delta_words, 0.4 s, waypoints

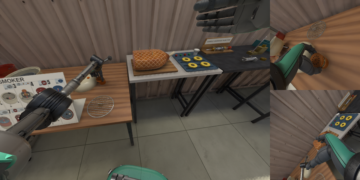R 167 26 302, -83 16 53, 55 18 81, 96, tips 15 -12 123, 21 106 124, 4 106 125, -13 107 122, -28 104 102. L -304 457 590, 0 100 0, 74 0 -67, 57, tips 15 -11 124, 23 -83 125, 7 -83 126, -10 -43 55, -22 -42 51. Base. Head 10 36. Camera 508, -2 72 70, 100 3 0

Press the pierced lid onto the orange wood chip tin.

R right 0 L down 10 tipaway 0 close 15t500488499i499507499m500505499r500501501l500500500 B500500500
